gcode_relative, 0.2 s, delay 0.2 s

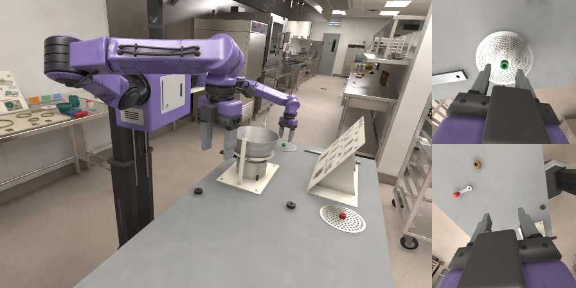R 482 -396 323, 1 0 -100, -94 34 -1, 60. L 573 524 56, 0 0 -100, -89 45 0, 55. Base. Camera 668 -919 567, -32 87 -38, 93 37 6

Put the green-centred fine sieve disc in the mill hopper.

T2 G91 G1 X0.0 Y-0.8 Z-6.0
